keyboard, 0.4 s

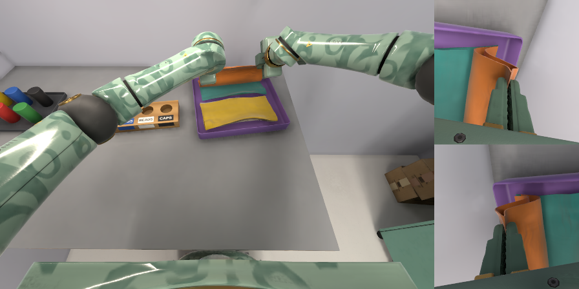R 157 377 585, -10 69 72, 13 72 -68, 2. L -45 377 552, -12 69 72, -11 -72 68, 2. Base. Head 0 57. Camera 1266, 0 84 54, 100 0 0

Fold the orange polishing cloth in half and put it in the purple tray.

R> d4 f25 s25 k3 x2 L> d4 f25 s25 k3 l1 x2
